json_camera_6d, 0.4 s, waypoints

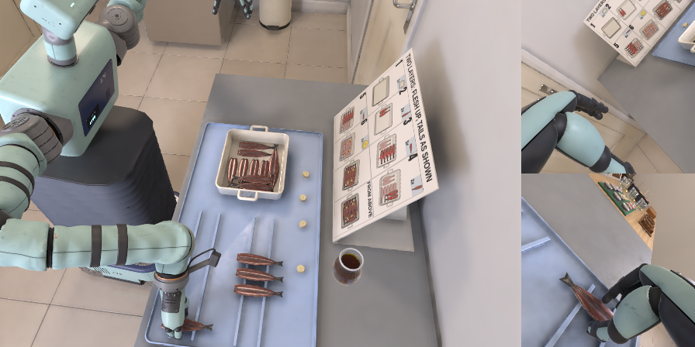R -161 310 771, 0 59 81, -11 80 -58, 17, tips 12 19 105, 13 60 106, 5 36 62. L -85 -466 1084, 0 59 81, -98 -16 12, 81, tips 13 10 103, 18 -89 104, 3 -90 105. Base. Camera 827, 0 -59 -81
{"right": {"position": [-0.161, 0.310, 0.771], "rotation": [0.994, 0.088, -0.069, -0.112, 0.804, -0.583], "gripper": 0.017, "thumb": [0.012, 0.019, 0.105], "index": [0.013, 0.060, 0.106], "middle": [0.005, 0.036, 0.062]}, "left": {"position": [-0.085, -0.466, 1.084], "rotation": [-0.202, 0.793, -0.574, -0.979, -0.162, 0.121], "gripper": 0.081, "thumb": [0.013, 0.010, 0.103], "index": [0.018, -0.089, 0.104], "middle": [0.003, -0.090, 0.105]}, "base": [0.000, 0.000, 0.000]}

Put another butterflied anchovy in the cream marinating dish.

{"right": {"position": [-0.161, 0.312, 0.775], "rotation": [0.994, 0.089, -0.071, -0.113, 0.805, -0.583], "gripper": 0.015, "thumb": [0.013, 0.021, 0.105], "index": [0.013, 0.057, 0.106], "middle": [0.005, 0.036, 0.062]}, "left": {"position": [-0.085, -0.466, 1.084], "rotation": [-0.202, 0.793, -0.575, -0.979, -0.162, 0.121], "gripper": 0.081, "thumb": [0.013, 0.010, 0.103], "index": [0.018, -0.089, 0.104], "middle": [0.003, -0.090, 0.105]}, "base": [0.000, 0.000, 0.000]}
